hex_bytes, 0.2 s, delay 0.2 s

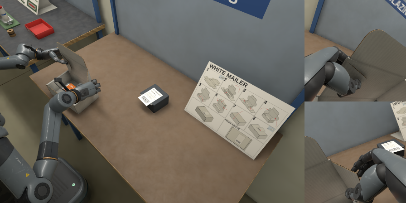R -329 771 733, -26 58 78, 95 0 32, 38, tips 17 20 123, 26 74 125, 6 74 125, -15 75 121. L -470 761 896, 78 37 -49, -53 0 -85, 5, tips 16 -38 122, 25 -59 123, 6 -61 124, -14 -63 120. Base. Camera 1811, 0 78 63, 100 0 0

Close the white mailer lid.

7CA8987BA9938006DF7DB8007DD80080382180080081A8017FD820800800800800800800800FFF800800800800800800800800800800800800800800800
